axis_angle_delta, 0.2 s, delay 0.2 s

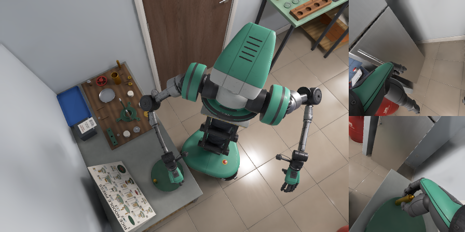R 431 -148 81, -1 -1 -100, 71 70 -1, 12, tips 16 35 124, 24 61 125, 6 62 125, -10 40 60, -22 41 54. L 234 441 119, -1 0 -100, -98 -17 1, 96, tips 15 12 123, 21 -106 124, 4 -106 125, -13 -107 122, -28 -104 102. Base. Camera 619 -23 1609, -35 -18 -92, -35 94 -5

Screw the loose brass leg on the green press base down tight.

right position: 0.2 0.1 0.0; rotation: -0.01 -0.02 -1.00 44.2; gripper: 0.0; thumb: 0.0 1.2 -0.4; index: -0.2 -0.8 -0.2; middle: 0.0 -0.6 -0.2; ring: 0.0 0.1 -0.3; little: 0.0 0.1 -0.3
left position: 0.1 0.0 0.0
base: 0.0 0.0 0.0
